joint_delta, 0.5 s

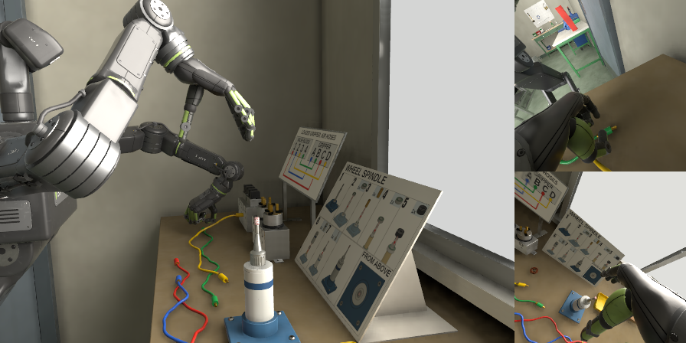R joints 99 55 -50 111 -99 111 -131, 431 -263 368, 0 0 -100, 100 0 0, 96, tips 15 -12 123, 21 106 124, 4 106 125, -13 107 122, -28 104 102. L joints 93 42 -118 71 -72 105 32, 435 373 27, -1 23 -97, 100 2 0, 13, tips 18 -27 107, 17 -67 108, 6 -44 74, -10 -41 66, -21 -40 59. Torso joints 414. Base. Camera 352 -1050 418, 19 97 -15, 98 -20 -3

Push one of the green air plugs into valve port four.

L476473501457495487486501t499501500i500500500m500500500r500500500l500500499 B500500500
